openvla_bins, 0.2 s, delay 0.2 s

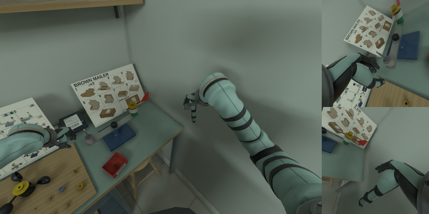R 120 18 543, -1 73 68, -18 -67 72, 81, tips 13 -10 103, 18 89 104, 3 90 105. L -396 155 571, -2 73 68, 13 68 -72, 27, tips 13 -19 104, 20 -59 105, 5 -59 106. Base. Camera 685, 1 -73 -68

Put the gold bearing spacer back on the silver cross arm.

128 128 128 128 128 128 255 128 128 128 128 128 128 128 128 128 121 162 136 128 128 128 86 128 128 128 128 128 128 128 128 128 128 128 128
